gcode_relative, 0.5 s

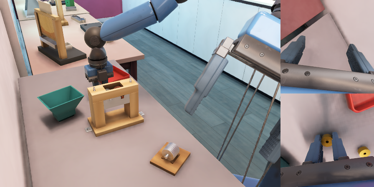R 590 -289 18, 0 0 -100, -97 -23 0, 24. L 473 339 321, 56 18 -81, 75 -53 40, 94. Base. Camera 631 536 504, -20 -84 -51, -97 24 -1

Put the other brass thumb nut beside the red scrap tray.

T1 G91 G1 X0.5 Y-0.2 Z-1.9 A0.1 B0.1 C-1.5 S42.2
